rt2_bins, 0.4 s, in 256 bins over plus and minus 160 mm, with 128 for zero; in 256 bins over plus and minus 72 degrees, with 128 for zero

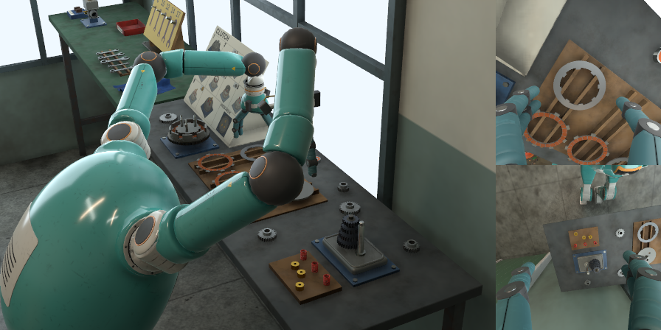R 398 -187 360, 0 0 -100, 0 100 0, 126, tips 0 -75 146, 12 74 147, -12 74 147. L 521 450 77, 0 0 -100, 61 -79 0, 114, tips 0 66 146, 12 -65 147, -12 -65 147. Base. Camera -108 -1412 1070, 27 83 -49, 94 -33 -4

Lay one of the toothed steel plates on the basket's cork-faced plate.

0 128 128 128 128 128 128 0 128 128 128 128 128 128 128 128 128 131 128 120 128 128 128 25 128 128 128 128 128 128 128 128 128 128 128 128
